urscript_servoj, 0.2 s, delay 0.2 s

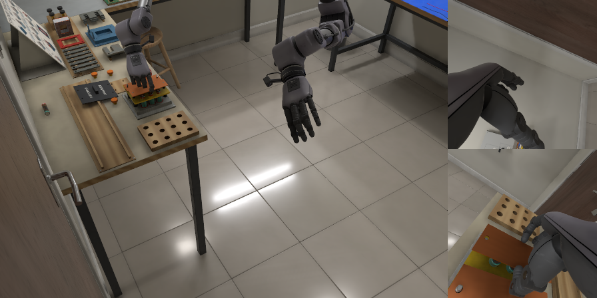R joints -46 28 116 51 -36 -47, 186 -304 883, 1 3 -100, 77 64 3, 27, tips 15 18 109, 23 75 110, 5 45 63, -12 43 56, -28 40 51. L joints -10 20 122 159 57 -169, 480 332 1080, 34 53 -78, -92 2 -39, 96, tips 15 12 123, 26 -105 124, 5 -106 125, -16 -106 122, -40 -102 103. Torso joints 659. Base. Camera 1303 415 1778, -68 -25 -69, -33 94 -2
servoj([-0.8012, 0.4848, 2.0179, 0.8904, -0.6323, -0.8172]) # right
rq_move(183) # right
set_thumb([0.015, 0.018, 0.109]) # right
set_index([0.023, 0.075, 0.110]) # right
set_middle([0.005, 0.045, 0.063]) # right
set_ring([-0.012, 0.043, 0.056]) # right
set_little([-0.028, 0.040, 0.051]) # right
servoj([-0.1736, 0.3458, 2.1315, 2.7695, 0.9871, -2.9556]) # left
rq_move(0) # left
set_thumb([0.015, 0.012, 0.123]) # left
set_index([0.026, -0.105, 0.124]) # left
set_middle([0.005, -0.106, 0.125]) # left
set_ring([-0.016, -0.106, 0.122]) # left
set_little([-0.040, -0.102, 0.103]) # left
set_torso([0.659])
set_base([0.000, 0.000, 0.0000])

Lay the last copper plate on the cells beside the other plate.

servoj([-0.7724, 0.4509, 1.9823, 0.8719, -0.6576, -0.8392]) # right
rq_move(224) # right
set_thumb([0.017, 0.032, 0.105]) # right
set_index([0.022, 0.063, 0.106]) # right
set_little([-0.028, 0.041, 0.051]) # right
set_base([0.000, 0.000, 0.0001])
